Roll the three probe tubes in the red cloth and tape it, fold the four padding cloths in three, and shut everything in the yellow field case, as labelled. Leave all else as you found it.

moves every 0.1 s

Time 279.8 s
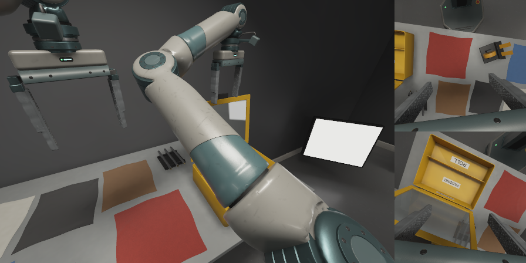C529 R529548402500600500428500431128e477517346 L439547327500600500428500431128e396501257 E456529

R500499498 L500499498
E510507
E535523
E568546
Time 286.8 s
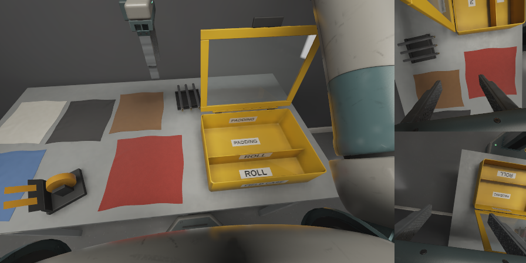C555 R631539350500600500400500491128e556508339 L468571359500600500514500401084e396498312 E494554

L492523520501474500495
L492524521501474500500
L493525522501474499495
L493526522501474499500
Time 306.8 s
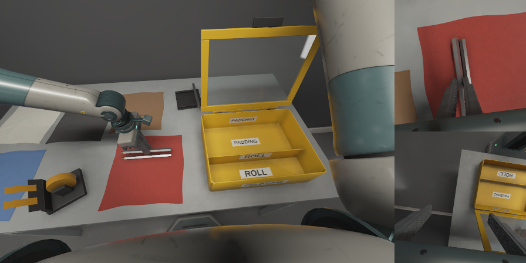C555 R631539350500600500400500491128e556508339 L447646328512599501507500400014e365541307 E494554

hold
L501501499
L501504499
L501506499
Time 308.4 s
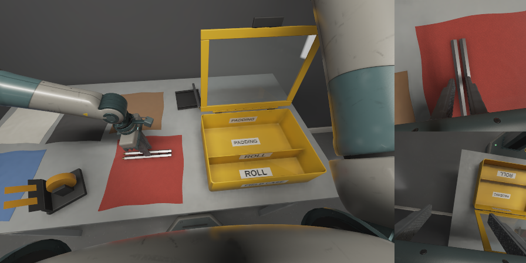C555 R631539350500600500400500491128e556508339 L447648328512599501507500400024e366543307 E494554

L500473499500499500500
L501465500500497500500e499477495
L502465504501491501500
L503470510501484502500
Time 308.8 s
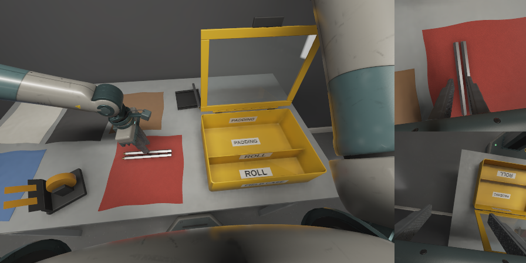C555 R631538350500600500400500491128e556508339 L447639328512599501510500401028e365537306 E494554

L505476520501478502500
L507480529501476502500
L510483539501475502500e522488517
L513485545501474502500
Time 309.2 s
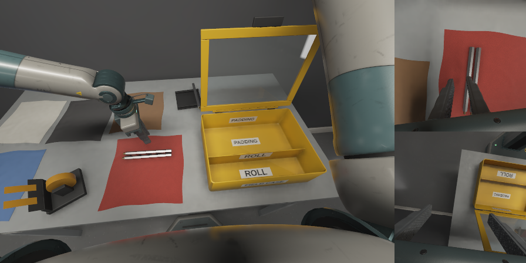C555 R631538350500600500400500491128e556508339 L449633336509599505534502406028e368532308 E494554

L515487551501474502500
L517488555502474502500
L518490558502475502500
L519492559502475503503e542498528
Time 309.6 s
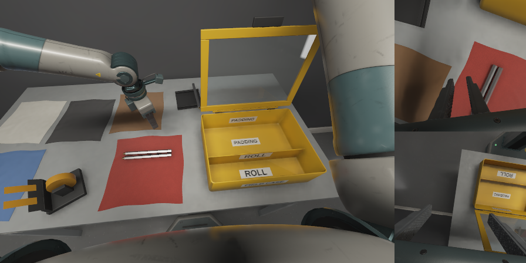C555 R631538350500600500400500491128e556508339 L454629353505600508558503419028e378530315 E494554

L520494557502474502500e544498527
L521495554502474502500
L522497551503474501500
L523499548503475500500
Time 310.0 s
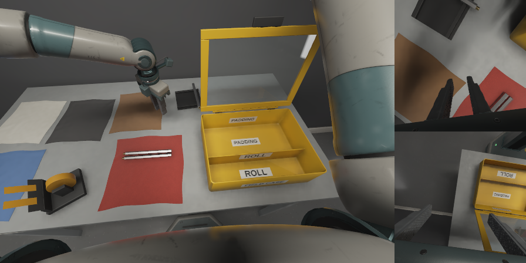C555 R631538350500600500400500491128e556508338 L460628370500600509578506438031e391529323 E494554

L524500546504475498500
L526502546504475497500
L528503546504475497500
L530506546504475497500
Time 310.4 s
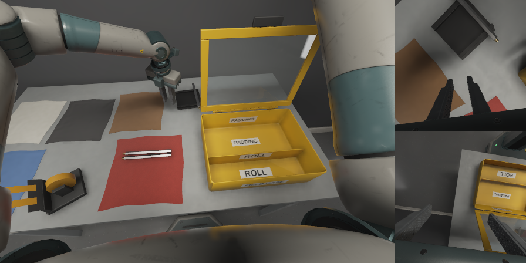C555 R631538350500600500400500491128e556507338 L467628383499599512591506458031e404533329 E494554

L533507546504475497500
L535509545505475497500
L536510545505474497500
L537511545505475497500
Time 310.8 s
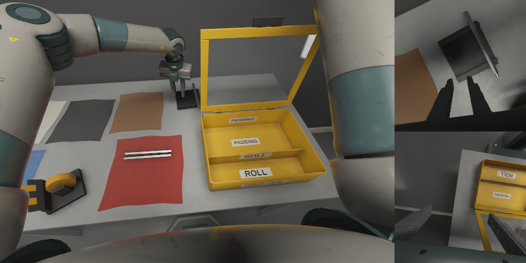C555 R631538350500600500400500491128e556507338 L479631399498599515599504488031e419538334 E494554

L535512542504476497500
L533512537504479497500
L525510529503484498500
L517507520503489499500
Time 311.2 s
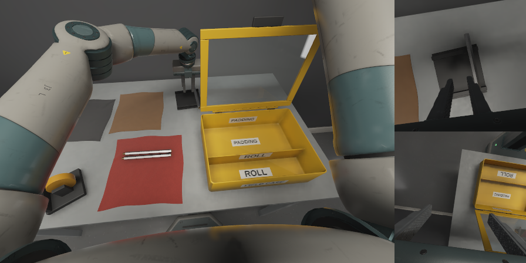C555 R631538350500600500400500491128e555507338 L489635411497598517599501512031e438546336 E494554

L509503511
L504501504502497500500
hold
hold
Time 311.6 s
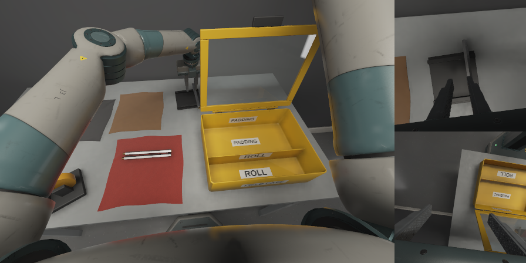C555 R631538350500600500400500491128e555507338 L492636414496598518599500517031e443549336 E494554

L499499499
hold
L500500499
L505504500
L512510502
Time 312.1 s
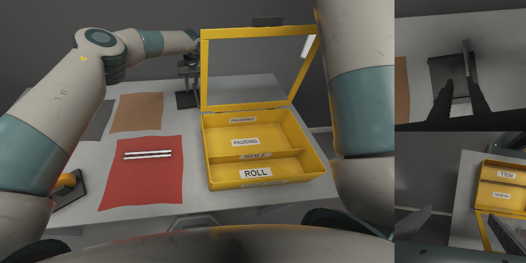C555 R631538350500600500400500491128e555507338 L492636415496598519598500517031e444549336 E494554

L516519504
L516526505
L511529505
L505527504
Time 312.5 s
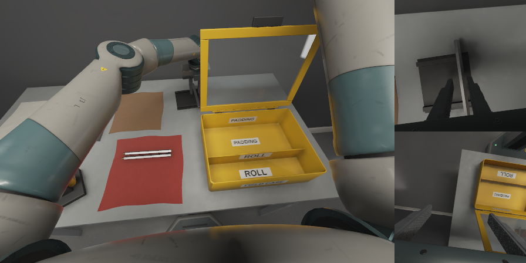C555 R631538350500600500400500491128e555507338 L497644417496598518598500517031e452556335 E494554

L500518502
hold
hold
hold
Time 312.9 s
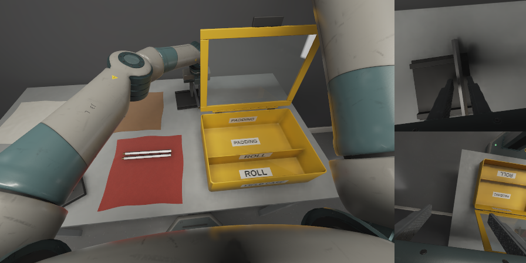C555 R631538350500600500400500491128e555507338 L498648418496598519598500517031e456561334 E494554

hold
L499499498500500500494
hold
L499499498500500500494
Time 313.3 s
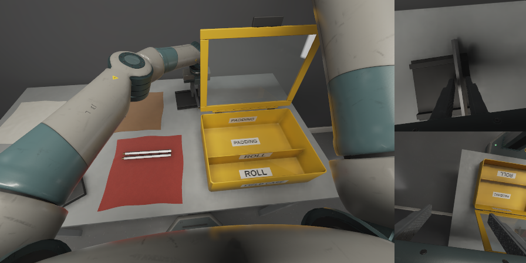C555 R631538350500600500400500491128e555507338 L498649418496598519598500517025e456561334 E494554

hold
L499498497500500500494
hold
L499498497500500500494
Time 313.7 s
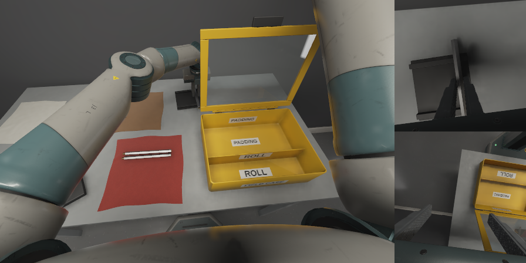C555 R631538350500600500400500491128e555507338 L498649418496598519598501517016e456561334 E494554

hold
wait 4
L498498497
L497497496
hold
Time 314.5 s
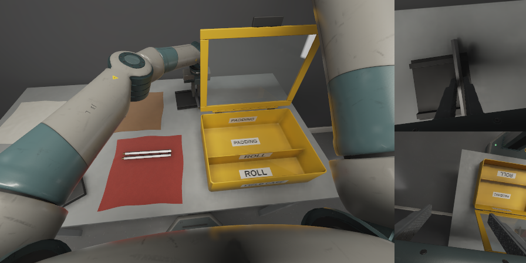C555 R631538350500600500400500491128e555507338 L497648417496598519598501517016e456561334 E494554

hold
hold
hold
L497493497
L493485496
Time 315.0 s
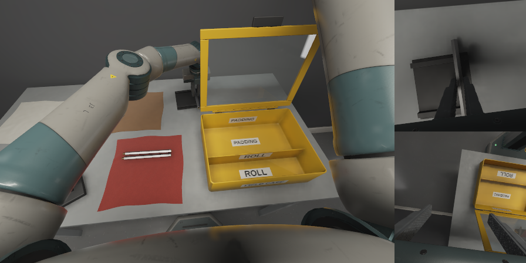C555 R631538350500600500400500491128e555507338 L497648417496598519599501517016e455560334 E494554

L486473494
L479464490500501499500
L471465483500508499500
L465471476500516499500e437466501
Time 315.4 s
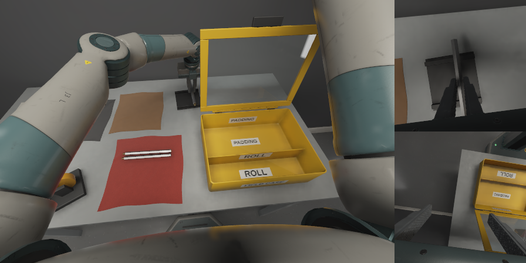C555 R631538350500600500400500491128e555507338 L491638415497598520599500514016e444551336 E494554

L459479466499522500500e429468496
L455484458499525500500
L454488450499527500500
L454491446499527500500
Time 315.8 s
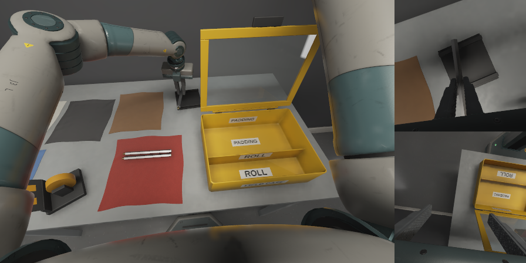C555 R631538350500600500400500491128e556507338 L478634403502598520599501488016e420541334 E494554

L456493443499528500500
L460495443499528500500
L465497443499528500500
L470499444499527500500
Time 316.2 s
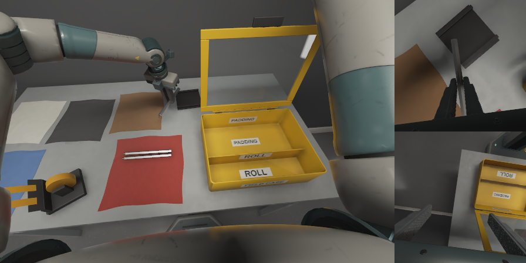C555 R631538350500600500400500491128e556508338 L466632386508598519591501459016e398536327 E494554

L473500442499527500500e451496475
L475501440499527500500e454496474
L476502436499528500500e456497473
L477502434499528500500e458499472
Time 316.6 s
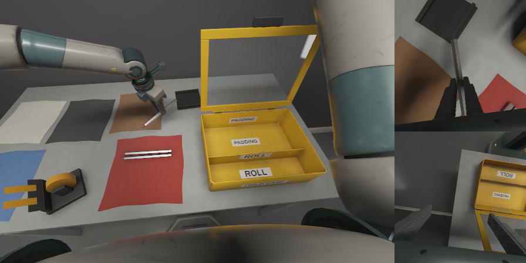C555 R631538350500600500400500491128e556508338 L459633370512598516578501438016e383534319 E494554

L478503433499528500500e461501472
L480504433499527500500e463502472
L482505434499527500500
L484506437499527500500
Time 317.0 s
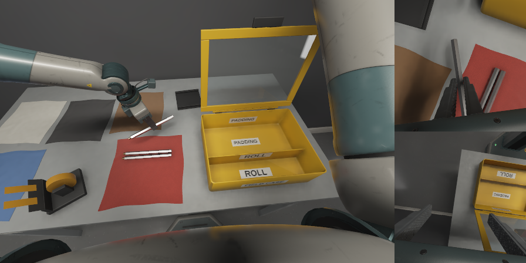C555 R631538350500600500400500491128e556508339 L452634348516598511554501416016e370534310 E494554

L486508441499527501500
L488509447499528501500
L490510454499527501500e485505486
L492512461499527500500e489506489
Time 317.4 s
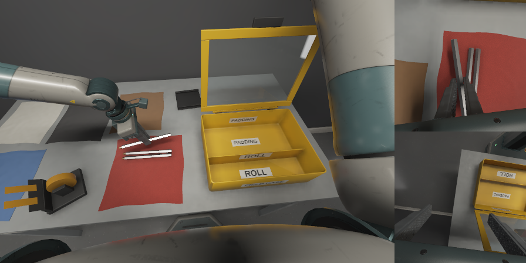C555 R631539350500600500400500491128e556508339 L448637332518598506527501404016e363536303 E494554

L495515471499523500500e494507495
L498518479500518500500e499511500
L500521488500511500500e502514504
L501521493500506500500e502514505
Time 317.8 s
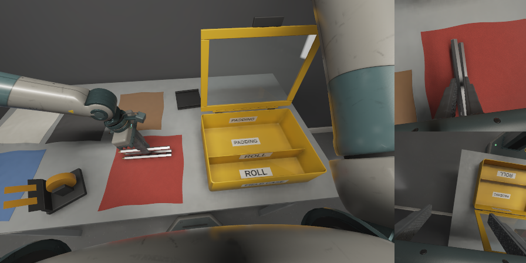C555 R631538350500600500400500491128e556508339 L447643326519598502508500400016e361538302 E494554

L500515497e502510504
hold
hold
L500500499
hold
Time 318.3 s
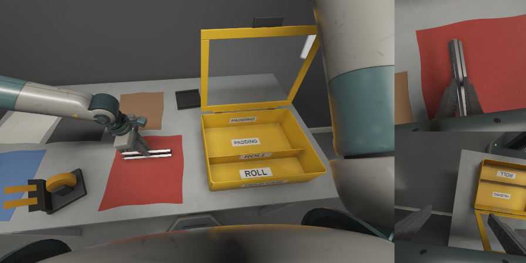C555 R631538350500600500400500491128e556508339 L447646326519598501507500400016e362541303 E494554

hold
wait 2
L502500500
hold
hold
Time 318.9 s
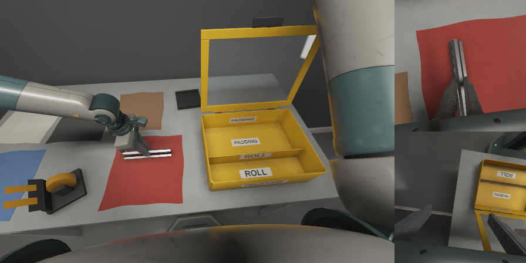C555 R631538350500600500400500491128e556508339 L447646326519598501507500400016e362541303 E494554

L501499500
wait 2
L499501499
L499503499
L498505499
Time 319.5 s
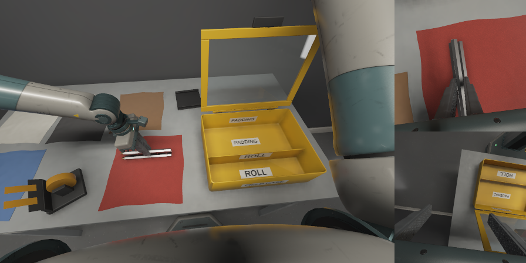C555 R631538350500600500400500491128e556508339 L447647326519598501507500400016e362542303 E494554

L498506498
hold
L499502498500500500510
hold
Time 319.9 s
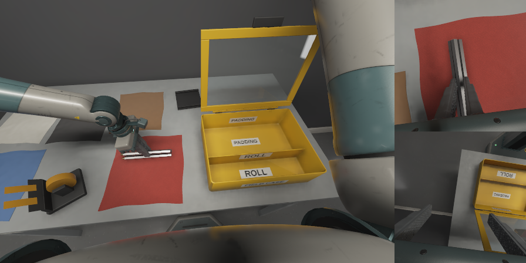C555 R631538350500600500400500491128e556508339 L447648326519598501507500400018e362543303 E494554

hold
hold
hold
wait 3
L500487499
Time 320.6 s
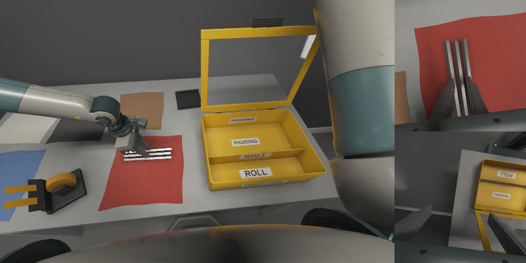C555 R631538350500600500400500491128e556508339 L447648326519598501507500400026e362543303 E494554

L500473500500500501500
L500455505500500507500e512465506
L500445512499500513500e526452516
L501446518499500516500e535449522
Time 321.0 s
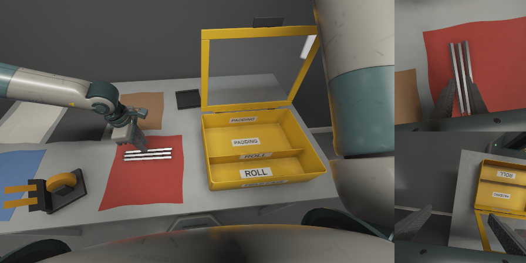C555 R631538350500600500400500491128e556508339 L447636328512599501507500400026e364535304 E494554

L503454522499500515500
L502470517499500511500
hold
hold
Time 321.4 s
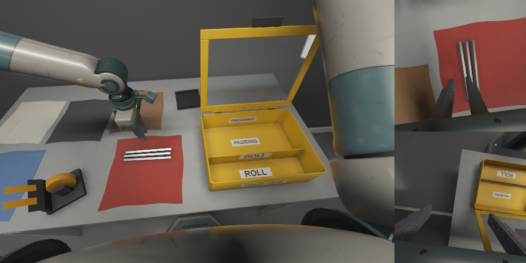C555 R631539350500600500400500491128e556508338 L447626333500600500507500400026e372523309 E494554

hold
hold
L500499499
B500501500
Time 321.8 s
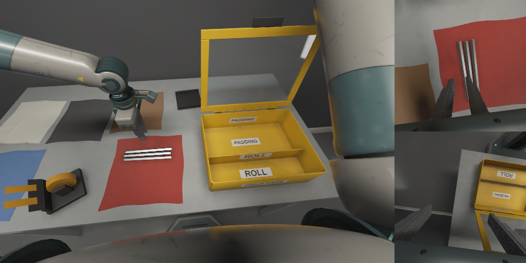C555 R631538350500600500400500491128e556508339 L447626333500600500507500400026e373523309 E494554

B496507500
B489517500
B481530500
B475541500
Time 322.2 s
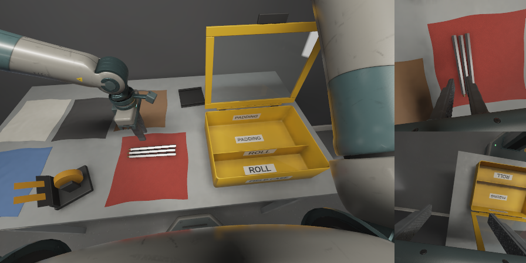C555 R630539350499600499400499491128e556507339 L446626332500600500507500400026e373523309 E494554

B470549501
B468554501
B467554501
B469551500
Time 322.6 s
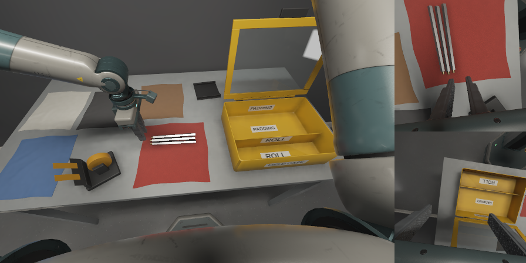C555 R631538350500600500400500491128e559508341 L447626333500600500507500400026e376523312 E494554

B473544500
B479536500
B486524500
B493511500
